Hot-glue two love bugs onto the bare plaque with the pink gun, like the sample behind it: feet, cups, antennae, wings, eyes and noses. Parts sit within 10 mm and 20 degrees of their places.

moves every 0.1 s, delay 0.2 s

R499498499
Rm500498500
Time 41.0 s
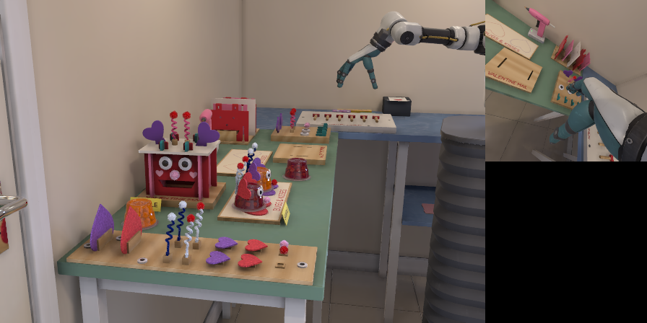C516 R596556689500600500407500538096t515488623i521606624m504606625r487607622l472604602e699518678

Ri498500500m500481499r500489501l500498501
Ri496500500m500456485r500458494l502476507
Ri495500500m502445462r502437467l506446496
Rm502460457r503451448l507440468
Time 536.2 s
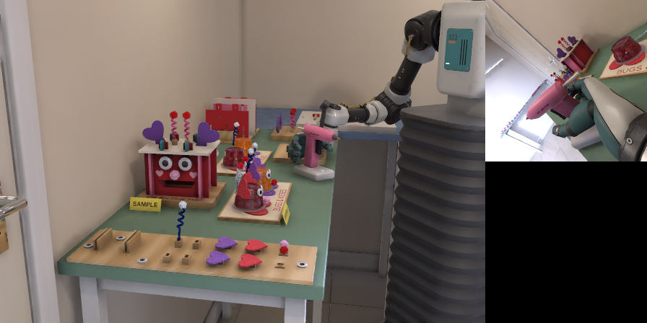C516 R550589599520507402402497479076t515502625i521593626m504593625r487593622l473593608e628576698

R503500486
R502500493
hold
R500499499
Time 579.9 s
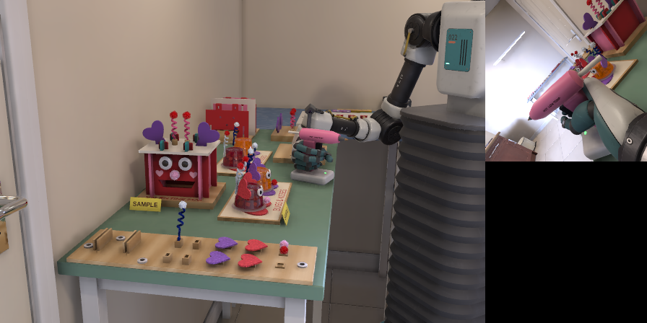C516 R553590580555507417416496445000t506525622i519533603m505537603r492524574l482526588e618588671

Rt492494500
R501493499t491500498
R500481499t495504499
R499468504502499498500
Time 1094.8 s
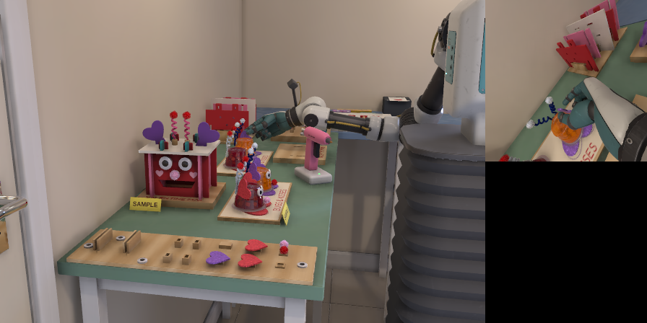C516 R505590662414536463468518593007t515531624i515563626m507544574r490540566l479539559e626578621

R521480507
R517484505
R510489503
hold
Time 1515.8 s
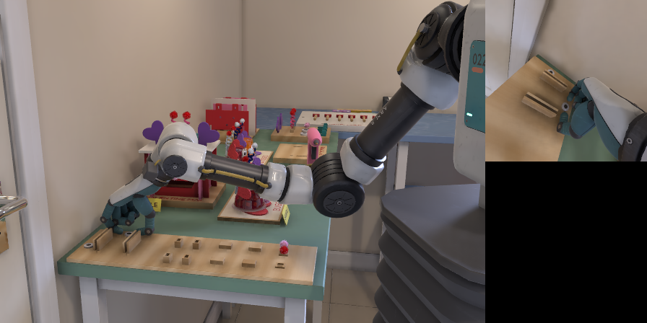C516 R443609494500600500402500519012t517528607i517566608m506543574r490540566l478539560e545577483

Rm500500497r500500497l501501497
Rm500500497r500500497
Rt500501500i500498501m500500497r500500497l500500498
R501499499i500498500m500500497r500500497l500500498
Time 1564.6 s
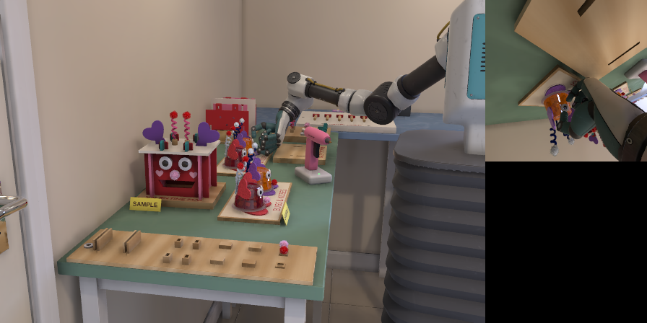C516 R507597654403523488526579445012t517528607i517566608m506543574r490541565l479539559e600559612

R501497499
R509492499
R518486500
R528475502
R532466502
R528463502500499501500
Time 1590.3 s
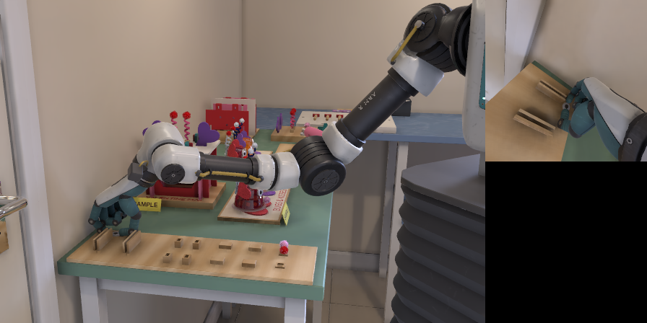C516 R436610494500600500402500519005t518532605i518562606m507543571r490540563l479539557e539574504

R502494499t500502500i500497500m500500497r500500497l500500498
R501490500t500503499i501496499m500500497r499501498l500501498
R501482500m500501498
R501477500t500504499l500501500
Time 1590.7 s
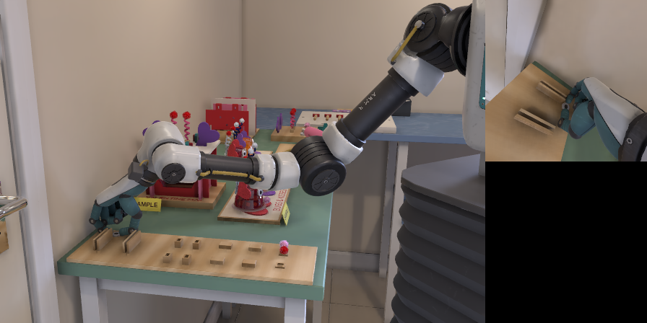C516 R436609494500600500402500519005t518533606i518561607m507543568r491540560l479540554e539574504

R501481499t500505499i500496499m500501498r500501499l500500499
Rt500503500i500498500
Rt500501500i500499500m500500499r500501499
Rt500500502i500500502m500499510r500499508l500498507
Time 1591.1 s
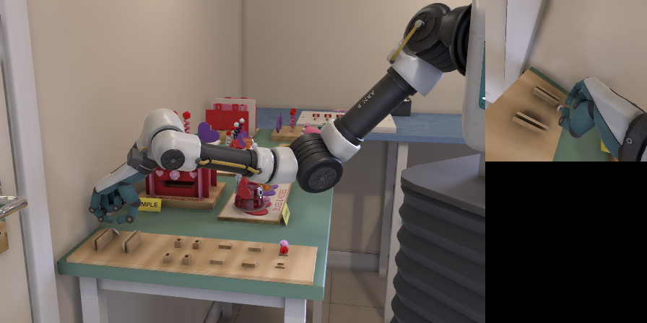C516 R436603494500600500402500519000t518537605i519557606m507545565r490541558l478541553e538573505

Rt500499501i500500501m500499509r500499508
Rt500498501i500501501m500500507r500499506
Rt500502499i500498499r500500501
R504496501t499491500i498509500r500500501
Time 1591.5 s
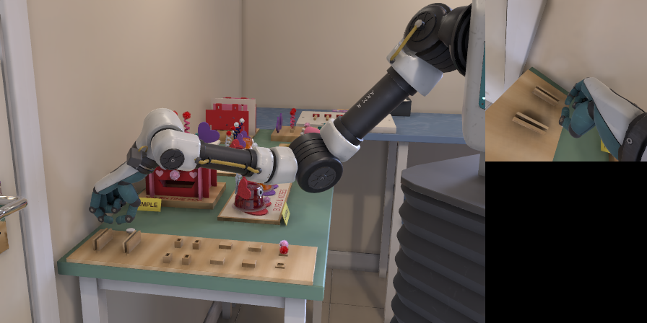C516 R436603494500600500402500519000t518536606i519558607m507543573r490540565l478539559e537573505

R510491505t499489502i498511501
R517485508i499510501
R520483509t500496500
R518485508
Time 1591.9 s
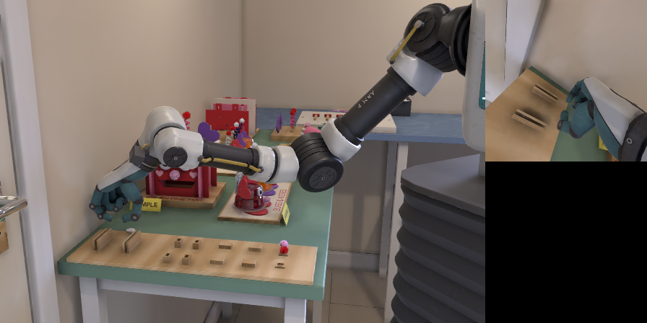C516 R438601495500600500402500519013t517528607i517567608m507544574r490540566l478539559e538573507

R511491504
R504495501
hold
hold
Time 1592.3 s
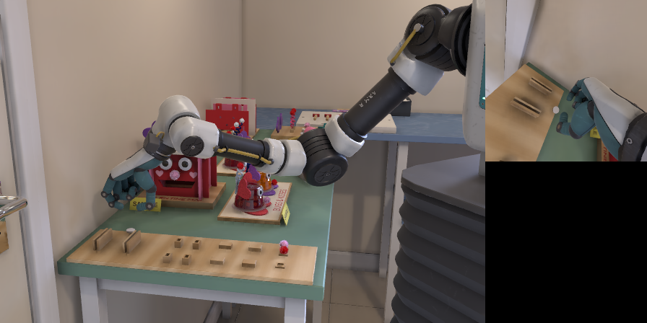C516 R444597498500600500402500519016t517526607i517569608m507544574r490540566l478539559e542572515

hold
hold
R507497500499500499500t499493500i499508499
R512496499498500498500t498486508i498517512
R516495499497500497500t499480516i498527518
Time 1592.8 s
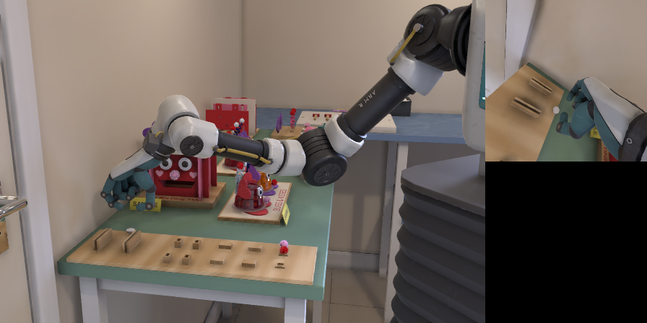C516 R443597498500600500402500519016t517526607i517569608m507544574r490540566l478539559e542572515

R516495498497500497500t498472515i499528512
R516496499497500497500t501477508
R515496498497500497500t500485501
R515496499497500497500
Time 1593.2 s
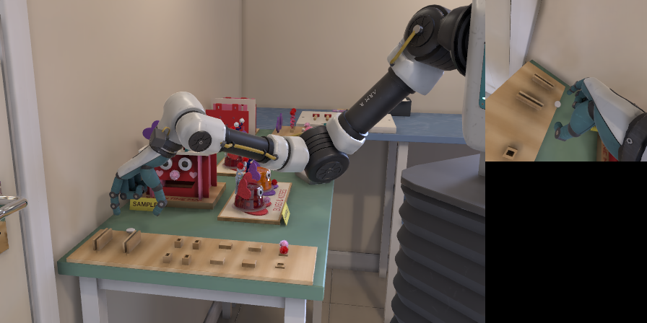C516 R448596498504600497402504519054t516503622i515599625m507544574r490540566l478539559e544572519

R515495498497500497500t499498499
R514497498497500497500
R513499498498500497500
R509502499
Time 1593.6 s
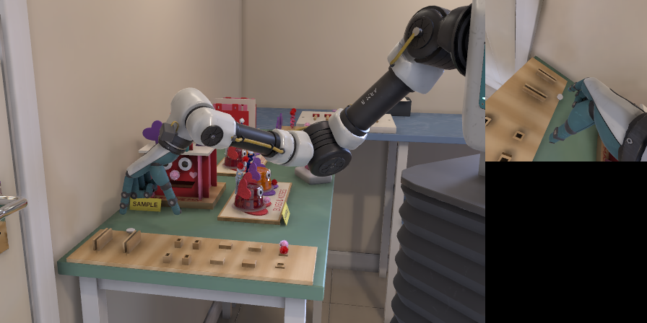C516 R454595497507600493402508519071t516488623i515605624m507544574r490540566l478539559e546570525

R506504499499500499500
R503506499
R502506499
R501505499
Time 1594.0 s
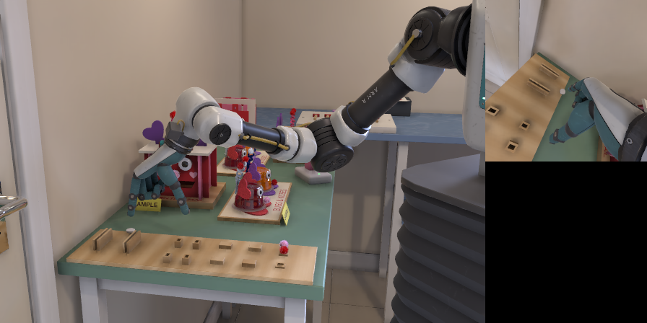C516 R457597497510599491402512519072t515488623i515605624m507544574r490540566l478539559e548569529

R501505500
R501505500
R501505499
R501503499
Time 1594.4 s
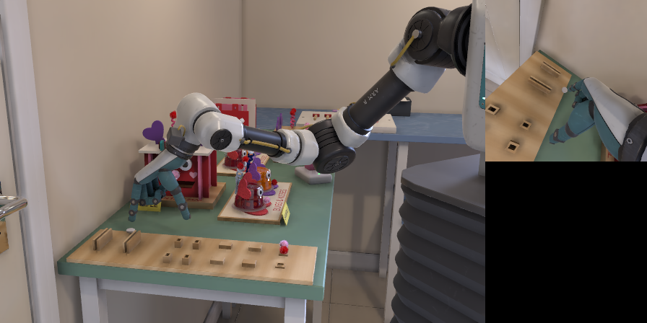C516 R457599497510599491402512519072t515488623i515605624m507544574r490540566l478539559e549570528

hold
hold
hold
hold
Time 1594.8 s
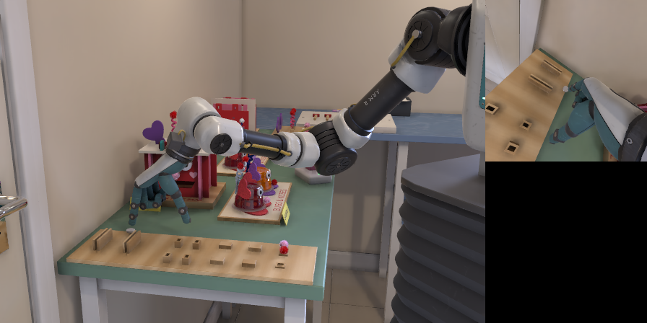C516 R458601497510599491402512519072t515488623i515605624m507544574r490540566l478539559e549571528

hold
R500499499
hold
hold
hold
hold
R501498499
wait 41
R501500499500499499500
R501501499
R501502500
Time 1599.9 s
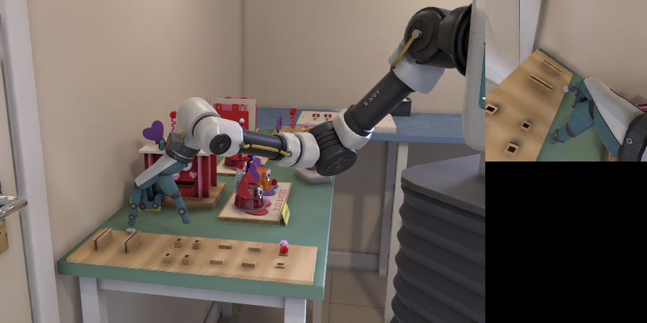C516 R457601497510599491402512519072t515488623i515605624m507544574r490540566l478539559e549571527

R501502501
R501502502
R501502503
R502503504
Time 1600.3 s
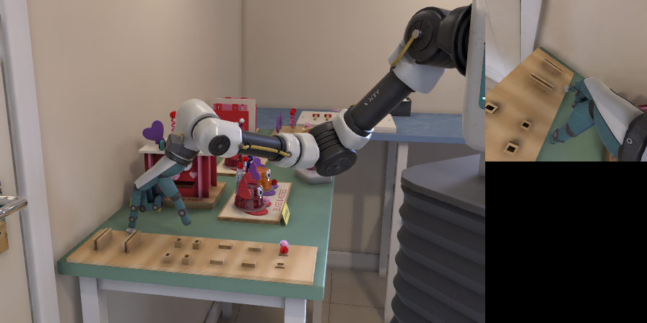C516 R457602497511599491402513518072t515488623i515605624m507544574r490540566l478539559e549571527

R502503504
R502503503
R501502502
hold
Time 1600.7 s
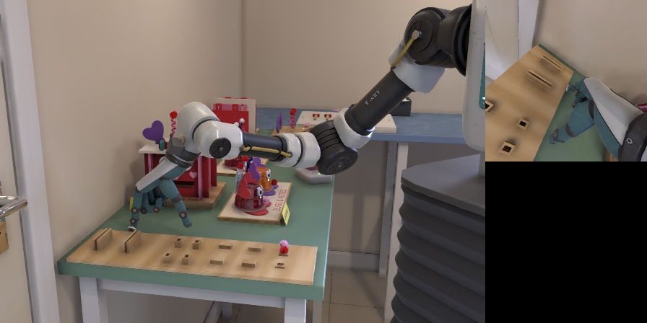C516 R458604498511599491402513518072t515488623i515605624m507544574r490540566l478539559e550570529

R501500500
hold
hold
hold
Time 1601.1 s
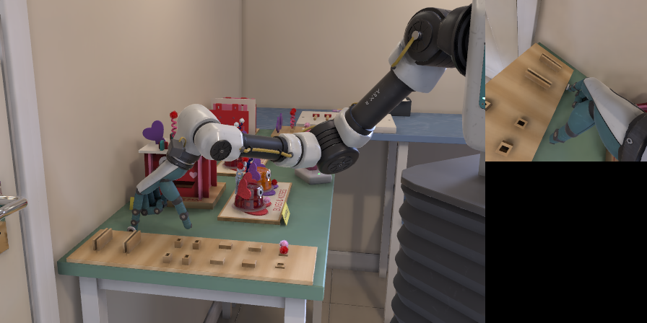C516 R458605499511599491402513518072t515488623i515605624m507544574r490540566l478539559e550570529

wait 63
R501498501
R501496502501500501500
R501490502
R500483499
R499482494
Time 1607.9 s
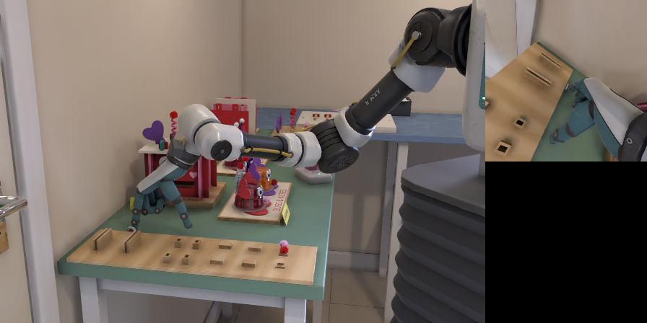C516 R458604500510599491402512518072t515488623i515605624m507544574r490540566l478539559e551570530

R499486488
R498493484
R497497481
R498504485
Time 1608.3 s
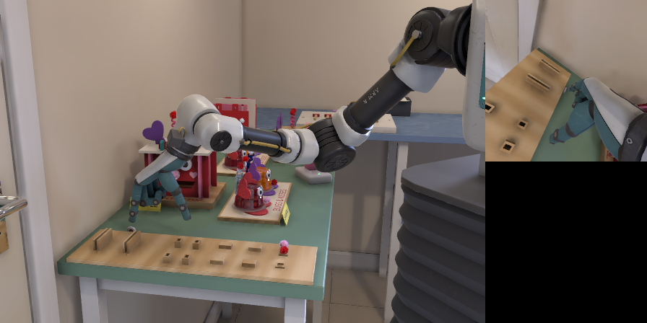C516 R457599497510599491402512518072t515488623i515605624m507544574r490540566l478539559e548570527

R499510490
R500510496
R501506499
R502501503
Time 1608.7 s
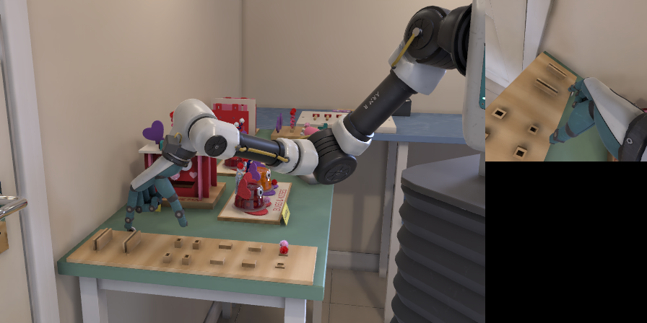C516 R456602492511599491402512518072t515488623i515605624m507544574r490540566l478539559e548574520

R503499505
R502497506
R502497506
R502498507
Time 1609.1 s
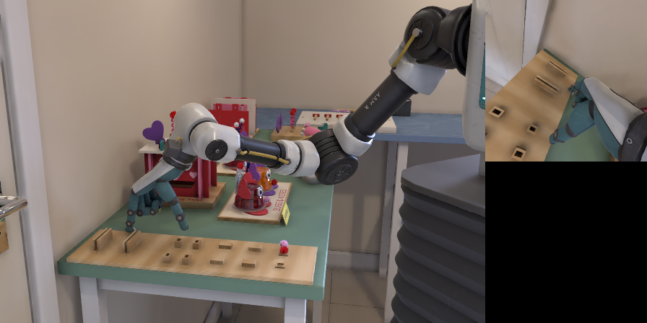C516 R457603494510599491402512518072t515488623i515605624m507544574r490540566l478539559e549574521

R503498507
hold
hold
hold
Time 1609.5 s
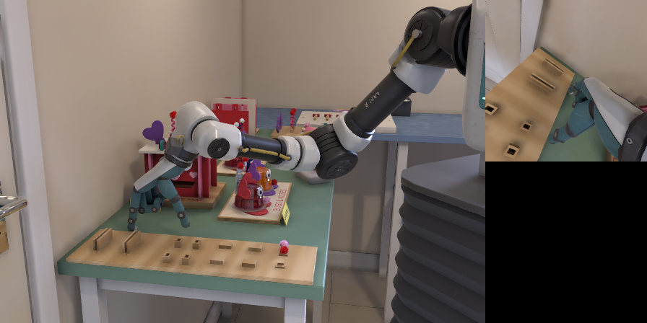C516 R457603497510599491402512518072t515488623i515605624m507544574r490540566l478539559e549572526

hold
R501498500
hold
hold
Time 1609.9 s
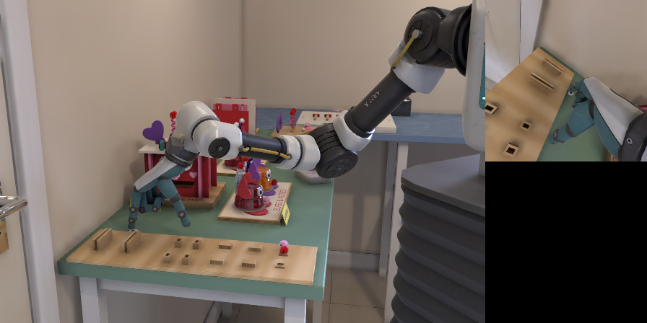C516 R457603497510599491402512518072t515488623i515605624m507544574r490540566l478539559e549572526

hold
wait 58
R500492500t500506502i500497501
R498487500t500516501i500489502
R494488502502500502500t500516498i500489501
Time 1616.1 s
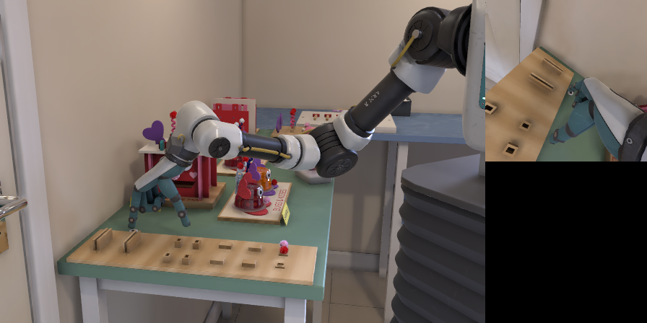C516 R457602497510599491402512518072t515488623i515605624m507544574r490540566l478539559e549571526

R490495503503501503500t500512496i500487497
R488500505503501504500t500509491i500489491
R487501505503500504500t501511485i501487483
R487501506503500504500t501511487i501489486
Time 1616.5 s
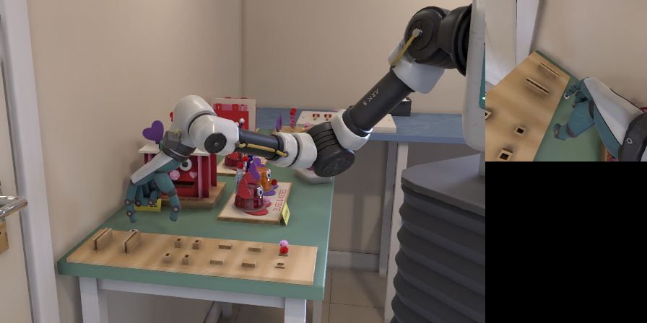C516 R454600498507600494402508519042t515508620i515586622m507544574r490540566l478539559e547571525

R487501505503500504500t500511492i501490492
R487501505503500504500t500508498
R487500505503500505500t500506498i501493498m500500499r500500499l501500499
R489500505503500504500t501501499i501496500m499500500l501500500
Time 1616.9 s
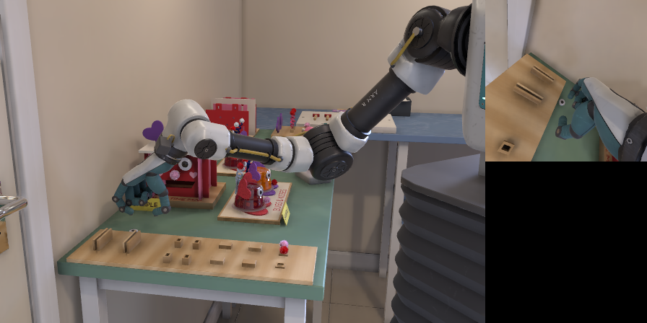C516 R449601500503600497402504519024t516520607i516574608m507544574r490540566l478539559e546572522

R491500504502500503500
R495500502501501502500t500499500m500500501l500500501
Rt500503499i501495498m501500500l500501500
Rt501511497i502488495m500500497r500500497l500501498
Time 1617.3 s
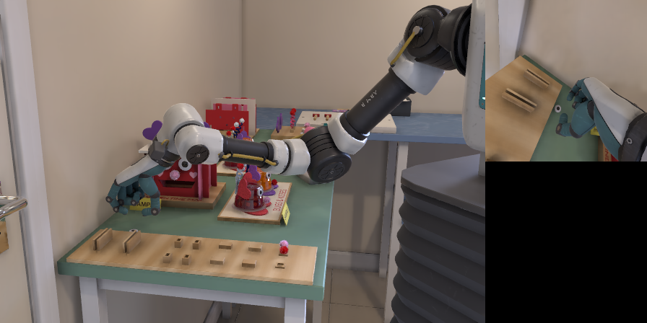C516 R444601502499600500402499519018t517523606i517569608m506544574r490540566l479539559e545572520

Rt500502500i500498500m500499500r500499500l501500500
Rt500498501i499505502m500500501r500500501l500500501
Rm500500502
Rt500498501i499504501
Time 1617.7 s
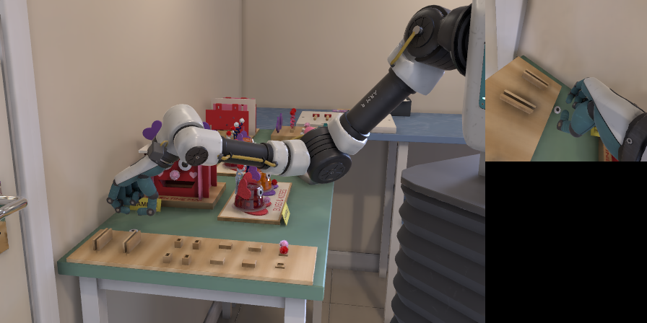C516 R444602503498600500402498520009t517529605i518563606m506543573r490540565l479539559e545572519

hold
hold
R500509500
R500521500500499501500
R500526499
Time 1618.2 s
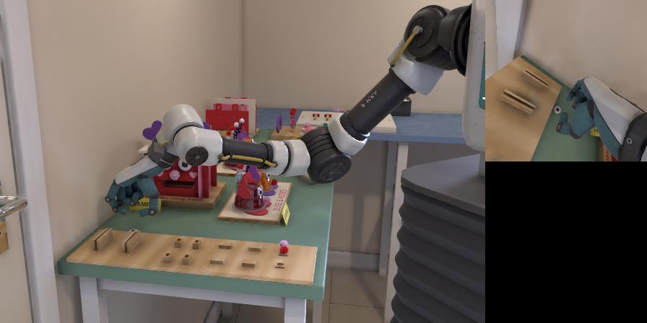C516 R444602503498600500402498520016t517526606i517569608m506543574r490540566l479539560e545572519

R500521499
R500511499
hold
hold
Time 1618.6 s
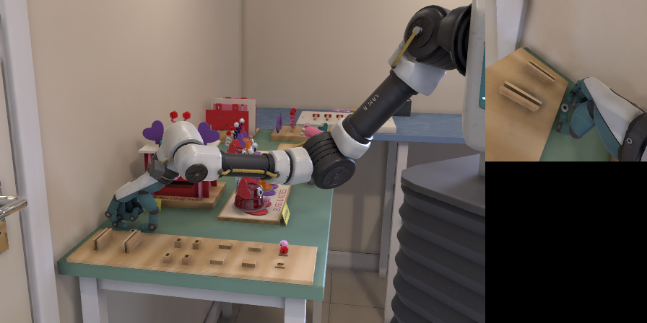C516 R443611503497600500402497519016t517526606i517569608m506543574r490540566l479539560e546575517

R501499500500500499500t501506500i501494500
R501500500t500507500i500497500
Rt500503499i500497499m500500499r500500499l500500499
Rt500504498i500496498m500500497r500500497l500500497
R501499499i501495498l501500497
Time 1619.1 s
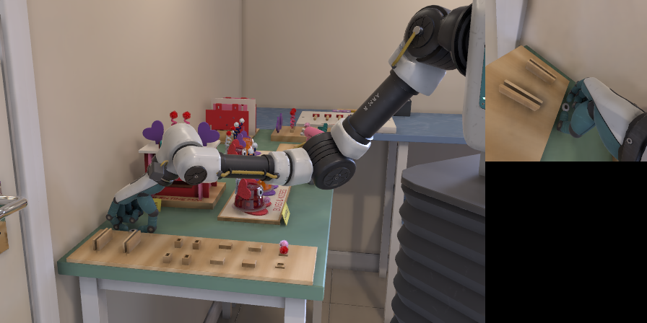C516 R443611503498600500402498519009t517531606i518565607m506543574r490540566l479539560e546575516

Rt501504499m500500497r500500497
Rt500502500i500498500m500500497r500500497l501501498
Rm500500497l500500498
Ri500498500m500500497r500501497l500500498
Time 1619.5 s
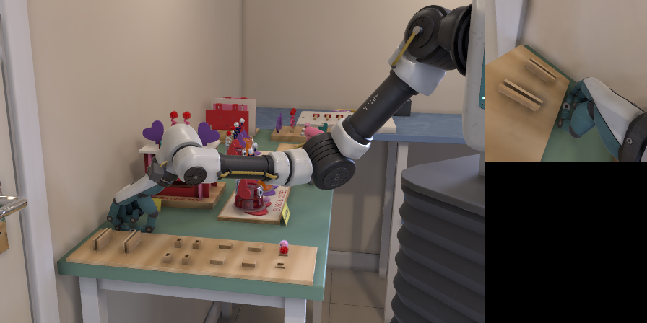C516 R443612503498600500402498519005t518533605i518562606m506543571r490540563l479539557e546575516

Rt500502500i500497500l500501498
R501495500l500501499
R501492500t501503499
R501492500t501504499i501496499
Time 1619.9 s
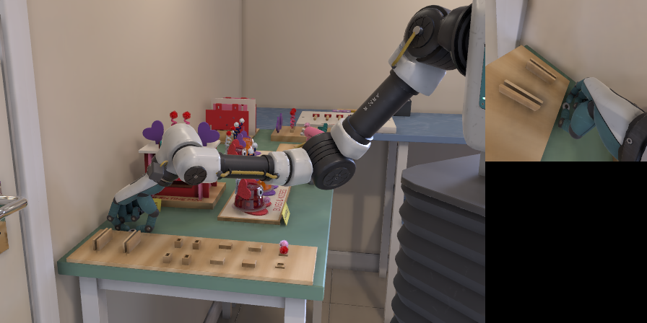C516 R443611503498600500402498519005t517533605i518562607m506544567r490541559l479540554e546575516

R501495499t501505498i501496498m500501499
Ri501495498r500501499l500500499
Rt500506497i501494497m500501498
Rm500500498r499501498l500501498
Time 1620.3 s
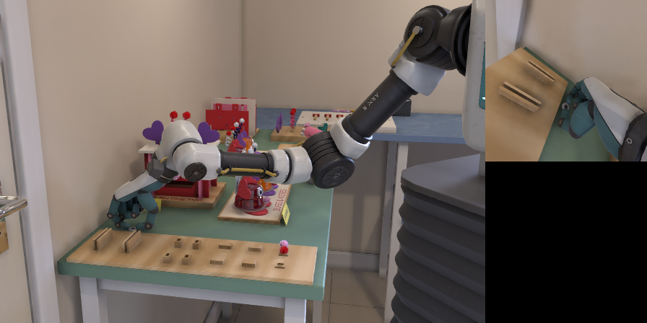C516 R443610503498600500402498519005t518533606i518561608m506544566r490541559l479541554e546574517

R502491500m500500498
R504479501
R509464499500499499500
R516453495499497498500m500501499r500501499l500500499
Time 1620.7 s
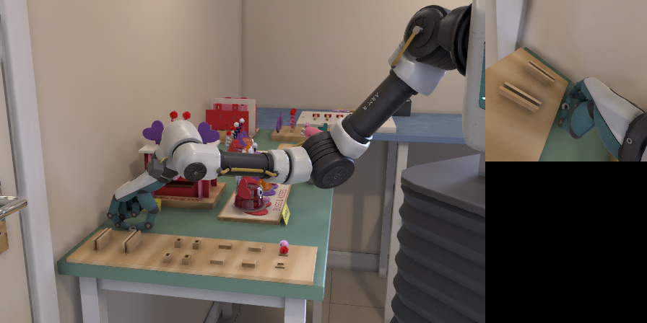C516 R443609503498600500402498519005t517533606i518561607m506544564r490542557l478542552e546574517

R523448489498494497500
R530447484497492495500
R534448481498490494500
R537449479498490493500
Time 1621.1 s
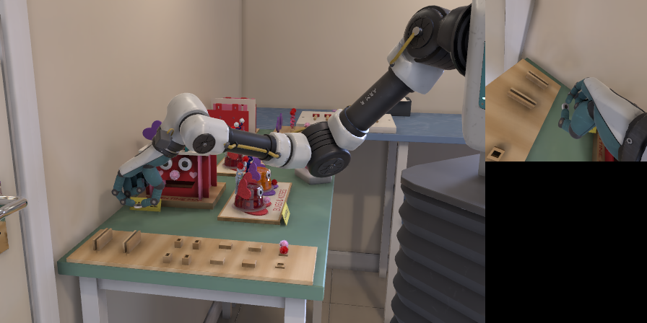C516 R449592500500600499401501514005t517533606i518561607m506545563r490543556l478542551e545567528

R537450478499489492500
R535448478498490491500
R529447480498490492500
R522447483497490493500
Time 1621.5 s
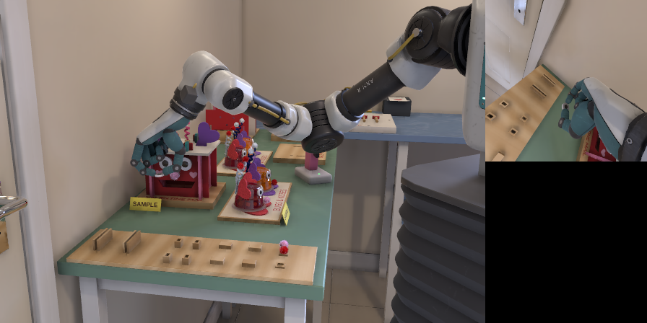C516 R463573493509600498400509501005t517533606i518561607m506546563r490543556l478542551e542556538

R515455487496490495500
R508466491497490496500
R504479495498492498500
hold
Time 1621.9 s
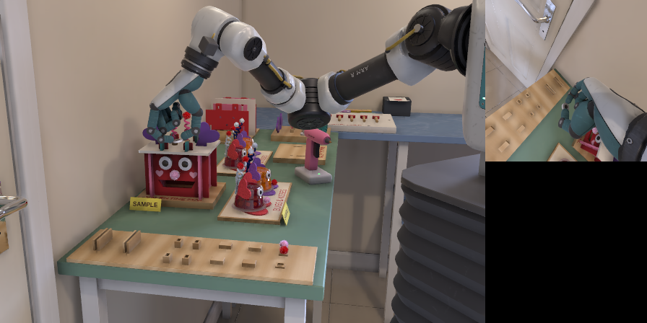C516 R471557488517599496402516490005t517533606i518561607m506546563r490543556l478542551e537546541

hold
hold
hold
hold
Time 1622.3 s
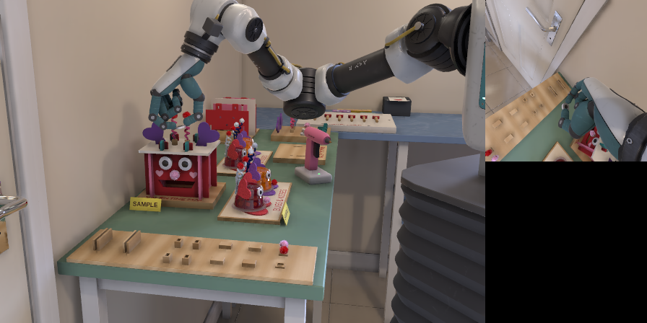C516 R472552487519598496403518483005t517533606i518561607m506546563r490543556l478542551e536542542

R500499497
hold
hold
hold
hold
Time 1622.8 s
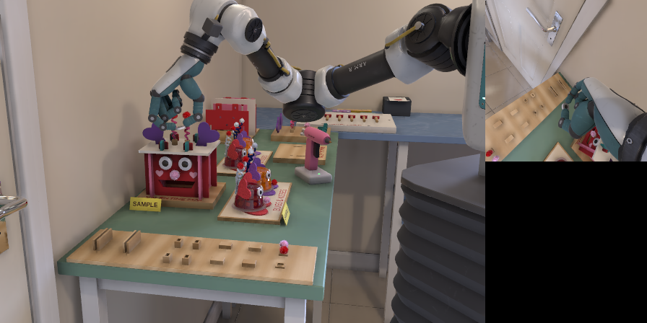C516 R472552486519598496403518483005t517533606i518561607m506546563r490543556l478542551e535544541

B499499498
B498496493
B495490485
B492485477
B489480469
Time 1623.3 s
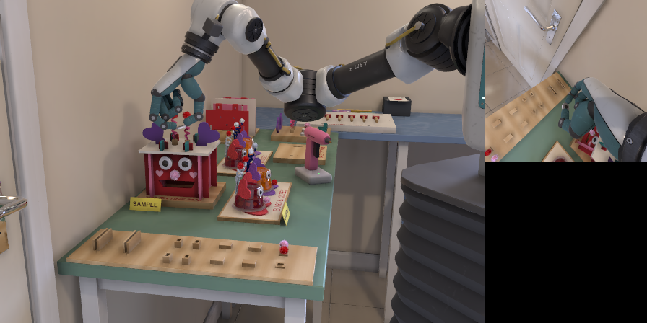C516 R472552489519598496403518484005t517533606i518561607m506546563r490543556l478542551e536544542

B487476462
B484472456
B482468451
B480465446
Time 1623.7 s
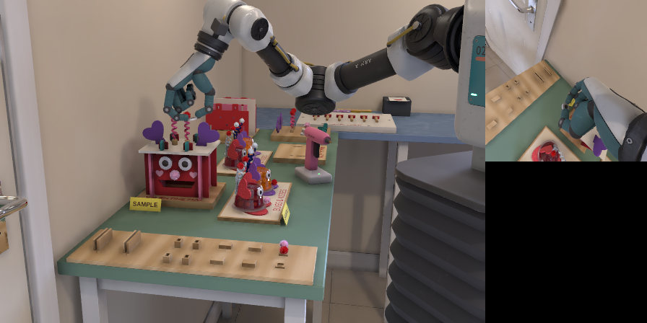C516 R477552516518598493402518495005t517533606i518561607m506546563r490543556l478542551e548543563

B479463442
B477462439
B476461436
B477461437
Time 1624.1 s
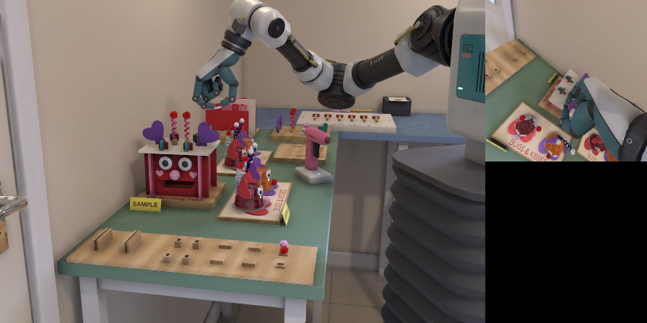C516 R488552550517598491402518508005t517533606i518561607m506546563r490543556l478542551e562543582

B477461437
B478462439
B479464443
B480466446
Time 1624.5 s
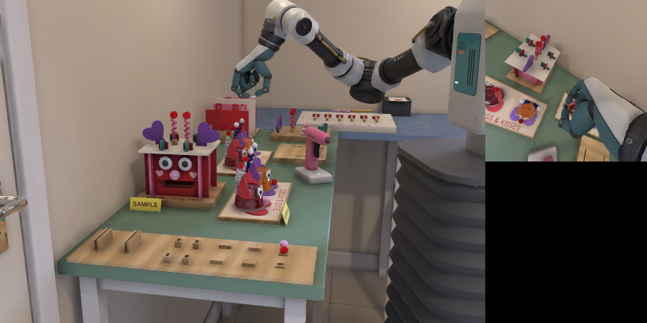C516 R513552594515598487406518528005t517533606i518561607m506546563r490543556l478542551e594544613

B482469451
B484472456
B487476463
B490481470
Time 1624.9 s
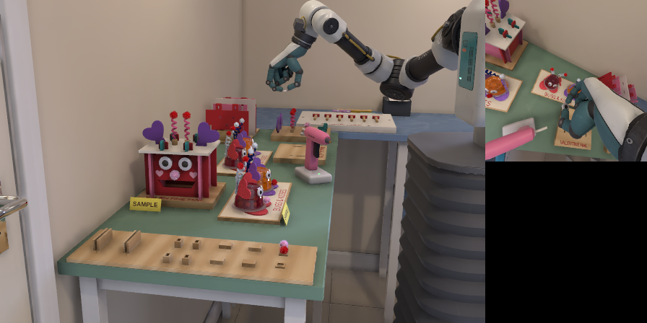C516 R533552619513598486410518540005t517533606i518561607m506546563r490543556l478542551e613544626

B493486478
B495491486
hold
hold
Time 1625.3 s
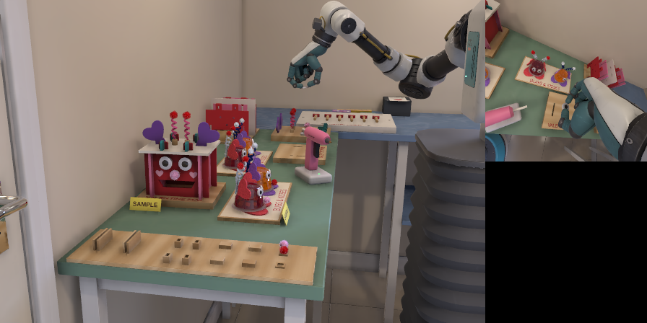C516 R547552634512598485413518547005t517533606i518561607m506546563r490543556l478542551e629544635

Rt502507497
hold
hold
Rt500504498i500496498
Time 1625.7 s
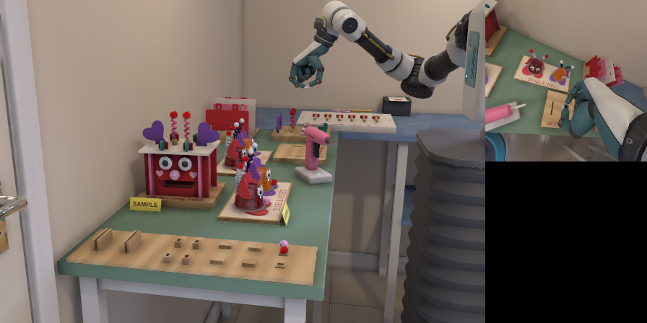C516 R548552634512598485414518547005t518533606i518561607m506546563r490543556l478542551e631544636

hold
hold
hold
R496510496501494501500
